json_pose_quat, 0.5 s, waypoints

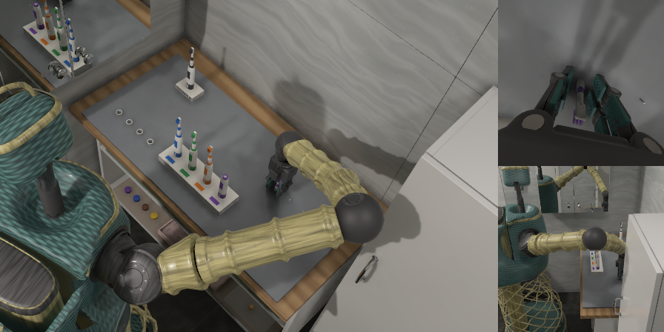R 662 -345 39, 1 0 -100, -28 -96 0, 34. Base. Camera -406 -568 1688, 54 17 -82, 47 -88 13
{"arm": {"position": [0.662, -0.345, 0.039], "rotation": [0.001, 0.990, -0.141, 0.005], "gripper": 0.034}, "base": [0.000, 0.000, 0.000]}

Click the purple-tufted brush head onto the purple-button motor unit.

{"arm": {"position": [0.661, -0.346, 0.038], "rotation": [0.000, 0.990, -0.141, 0.005], "gripper": 0.000}}
